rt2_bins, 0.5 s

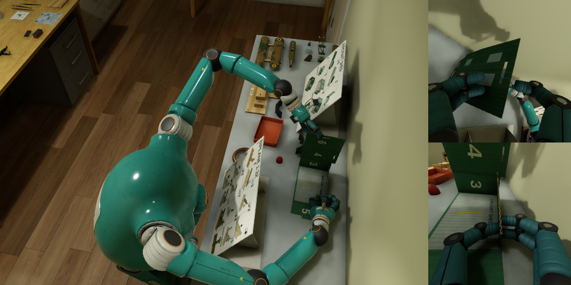R 659 104 39, 32 90 -30, 95 -29 15, 0, tips 0 -6 128, 12 8 130, -12 8 130. L 612 229 259, 61 -50 -62, 6 -75 66, 45, tips 0 31 129, 12 -30 131, -12 -31 130. Base. Camera 244 -774 1393, -2 65 -76, 100 1 -2

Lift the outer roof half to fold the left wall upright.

0 128 128 128 128 128 128 255 128 129 127 128 129 129 128 129 129 112 123 125 164 135 145 215 128 117 128 128 139 128 128 138 128 128 128 128
